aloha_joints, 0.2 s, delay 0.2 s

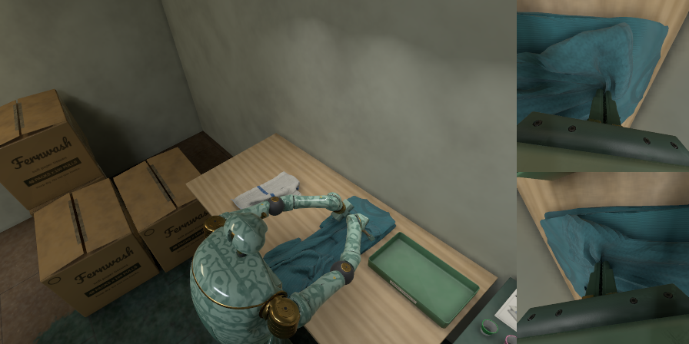R joints 85 1 -78 39 78 -64 -41, 735 -29 54, 49 18 -85, -85 -13 -52, 2. L joints 89 2 -88 35 88 -59 -44, 749 60 53, 49 -16 -85, 85 -9 51, 2. Torso joints 266. Base. Camera -110 -650 1428, 34 66 -67, 81 -57 -14
[1.548, 0.043, -1.543, 0.617, 1.536, -1.036, -0.776, 0.02, 1.483, 0.018, -1.366, 0.684, 1.360, -1.124, -0.724, 0.02, 0.266, 0.000, 0.000, 0.000]

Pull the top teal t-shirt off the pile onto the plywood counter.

[1.593, 0.075, -1.519, 0.691, 1.578, -1.144, -0.711, 0.03, 1.522, 0.043, -1.345, 0.755, 1.407, -1.241, -0.663, 0.03, 0.266, 0.000, 0.000, 0.000]
